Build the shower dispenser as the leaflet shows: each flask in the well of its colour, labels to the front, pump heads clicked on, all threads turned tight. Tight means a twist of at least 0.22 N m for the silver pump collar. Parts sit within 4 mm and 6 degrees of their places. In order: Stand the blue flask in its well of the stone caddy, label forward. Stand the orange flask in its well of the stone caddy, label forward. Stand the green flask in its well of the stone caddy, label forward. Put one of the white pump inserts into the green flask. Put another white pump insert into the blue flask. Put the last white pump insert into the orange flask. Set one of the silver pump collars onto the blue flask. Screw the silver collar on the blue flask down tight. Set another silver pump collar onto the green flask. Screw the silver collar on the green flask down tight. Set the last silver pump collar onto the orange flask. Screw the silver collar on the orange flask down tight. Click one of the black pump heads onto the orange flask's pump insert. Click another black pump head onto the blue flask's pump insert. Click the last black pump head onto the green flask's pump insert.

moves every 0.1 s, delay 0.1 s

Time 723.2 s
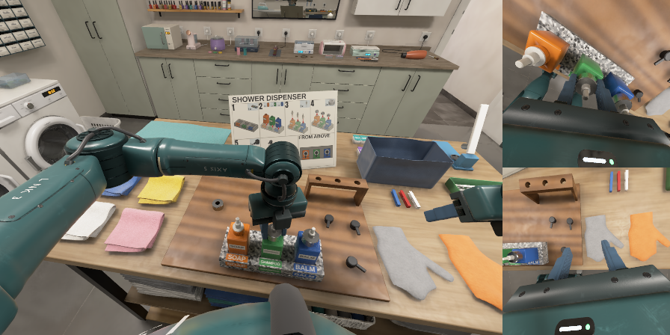C542 R597583310500590543600498503055e637536223 L515608318500600501599500513035e440551318

L500500500500556499500
L499500500500556499500
L499500500500556499500
L500501500501556500500e501492501
L500501500501556500500
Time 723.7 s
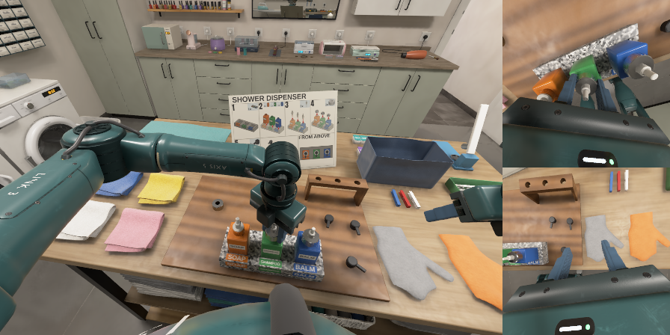C542 R597583310500590543600498503055e637536223 L515608318501600501565500424035e439548318

L500501500500556500500
L499501500500556500500
L499501500500556500500
L499501500500556500500
L499501501500556500500
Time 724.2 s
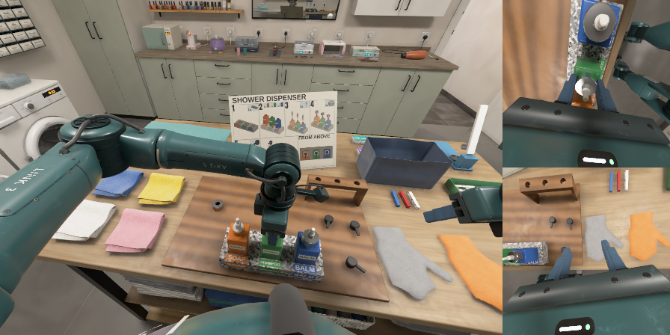C542 R597583310500590543600498503055e636536223 L515608318501600501470501404035e440545319

L500501501500557500500
L500501501500556500500
L500501501501556500500
L500501501501556499500
L500501501500556499500
